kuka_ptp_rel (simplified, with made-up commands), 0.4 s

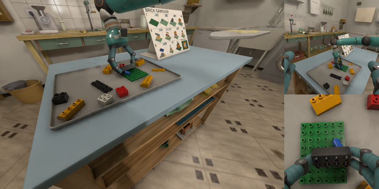R joints 82 57 -64 68 -86 102 122, 504 -309 816, -39 1 -92, 6 100 -1, 60, tips 0 -39 145, 12 38 147, -12 38 146. L joints 21 52 30 141 -72 55 -104, 378 175 1135, 46 -89 -7, -89 -46 4, 126, tips 0 75 145, 12 -74 147, -12 -74 147. Torso joints 433. Base. Head -46 38. Camera 163 -62 982, 55 -57 -61, -72 -70 0

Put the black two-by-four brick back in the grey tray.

R: PTP_REL {A1 1.02, A2 0.66, A3 0.45, A4 1.04, A5 0.53, A6 1.03, A7 0.88}
R: GRIP(42.8)
R: SET_thumb({thumb_x 0.0, thumb_y 12.7, thumb_z -3.8})
R: SET_index({index_x 0.0, index_y -11.1, index_z -2.7})
R: SET_middle({middle_x 0.0, middle_y -11.0, middle_z -2.7})
